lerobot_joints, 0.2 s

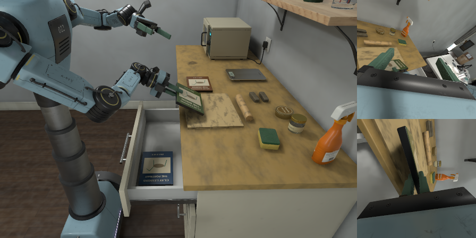R joints 46 -8 -81 75 -17 -83 -6, 508 122 992, 88 -2 -47, 47 -1 88, 14. L joints 28 71 -27 140 51 -31 -131, 428 172 1241, 71 -66 -23, -58 -74 33, 110. Torso joints 418. Camera 479 -819 1477, 2 83 -55, 100 -3 0
{"right_j1.pos": 46.1, "right_j2.pos": -8.3, "right_j3.pos": -81.3, "right_j4.pos": 75.5, "right_j5.pos": -17.4, "right_j6.pos": -82.9, "right_j7.pos": -5.9, "right_grip.pos": 13, "left_j1.pos": 27.8, "left_j2.pos": 70.8, "left_j3.pos": -27.4, "left_j4.pos": 139.7, "left_j5.pos": 51.5, "left_j6.pos": -31.1, "left_j7.pos": -131.3, "left_grip.pos": 100, "t1.pos": 417.8}

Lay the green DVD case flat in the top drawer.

{"right_j1.pos": 46.0, "right_j2.pos": -8.2, "right_j3.pos": -81.3, "right_j4.pos": 76.1, "right_j5.pos": -17.6, "right_j6.pos": -83.3, "right_j7.pos": -5.9, "right_grip.pos": 9, "left_j1.pos": 27.8, "left_j2.pos": 70.7, "left_j3.pos": -27.4, "left_j4.pos": 139.8, "left_j5.pos": 51.4, "left_j6.pos": -31.1, "left_j7.pos": -131.2, "left_grip.pos": 100, "t1.pos": 417.8}
